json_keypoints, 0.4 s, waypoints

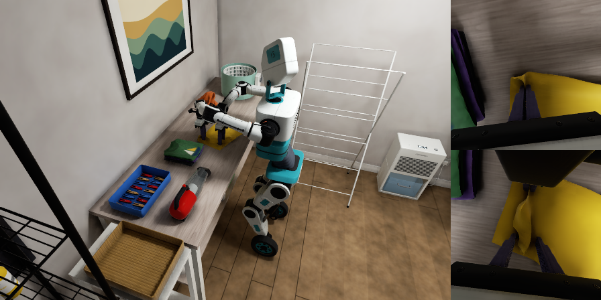R 394 15 16, 4 0 -100, 2 -100 0, 50. L 519 28 18, -4 0 -100, 2 -100 0, 3. Base. Camera -175 1373 1111, 29 -73 -62, -93 -37 0
{"right": {"points": [389.3, 14.7, 135.9, 392.8, 49.5, 15.9, 394.6, -20.2, 16.0]}, "left": {"points": [524.5, 27.8, 137.9, 519.6, 16.3, 18.0, 519.0, 38.9, 18.0]}, "base": [0.0, 0.0, 0.000]}

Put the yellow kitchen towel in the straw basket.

{"right": {"points": [389.3, 21.6, 142.8, 392.9, 56.4, 22.9, 394.6, -13.3, 22.9]}, "left": {"points": [524.2, 28.0, 138.1, 519.2, 17.8, 18.2, 518.7, 37.8, 18.2]}, "base": [0.0, 0.1, 0.000]}
